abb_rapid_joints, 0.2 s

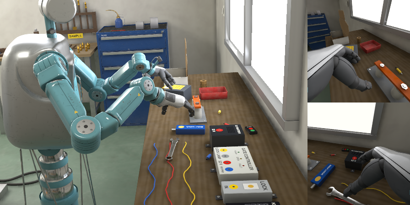R joints 31 54 -24 123 43 -63 78, 520 -226 177, 21 58 -79, 94 -34 0, 92, tips 15 -7 125, 21 100 126, 4 101 125. L joints 38 12 -26 107 -18 -98 99, 599 213 159, 58 -22 -79, -35 -94 0, 72, tips 15 -3 124, 21 -90 125, 4 -91 125. Torso joints 298. Base. Camera 195 -1627 713, 16 93 -32, 98 -19 -6
T_ROB_R: MoveAbsJ [31.4,54.3,-24.3,123.5,42.9,-63.3,78.2], vmax, fine, tool0;
T_ROB_R: g_MoveTo 92.4;
T_ROB_R: Set_thumb [15.1,-7.1,124.5];
T_ROB_R: Set_index [21.1,100.0,125.6];
T_ROB_R: Set_middle [4.1,100.7,125.3];
T_ROB_L: MoveAbsJ [37.8,11.7,-25.6,107.4,-17.6,-97.6,99.2], vmax, fine, tool0;
T_ROB_L: g_MoveTo 72.0;
T_ROB_L: Set_thumb [15.2,-3.4,124.2];
T_ROB_L: Set_index [21.1,-90.2,125.5];
T_ROB_L: Set_middle [4.2,-90.5,125.4];
Set_torso [298.2];
Set_base [0.0,0.0,0.0];

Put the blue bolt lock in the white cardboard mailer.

T_ROB_R: MoveAbsJ [31.5,54.2,-24.4,123.5,42.8,-63.4,78.2], vmax, fine, tool0;
T_ROB_R: g_MoveTo 92.0;
T_ROB_R: Set_thumb [15.2,-7.1,124.5];
T_ROB_R: Set_index [21.1,99.6,125.3];
T_ROB_R: Set_middle [4.1,100.5,125.3];
T_ROB_L: MoveAbsJ [37.8,11.7,-25.5,107.4,-17.5,-97.6,99.2], vmax, fine, tool0;
T_ROB_L: g_MoveTo 72.3;
T_ROB_L: Set_thumb [15.3,-3.0,124.2];
T_ROB_L: Set_index [21.1,-90.4,125.4];
T_ROB_L: Set_middle [4.2,-90.7,125.4];
Set_base [-8.9,-55.8,-0.2];
